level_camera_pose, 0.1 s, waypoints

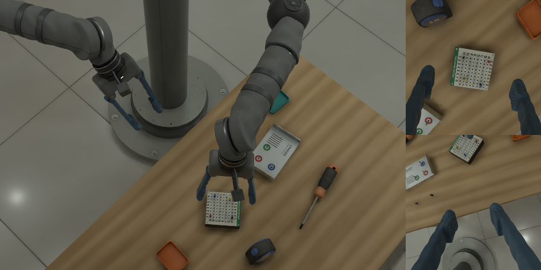R -96 1241 642, 44 85 -29, -75 17 -63, 50. L 103 1330 472, -1 98 -18, -100 0 7, 112. Camera 1460, 3 90 43, 100 -3 0
R476810410544585471425517437050 L526832368499598482400500507112

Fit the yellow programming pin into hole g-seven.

done
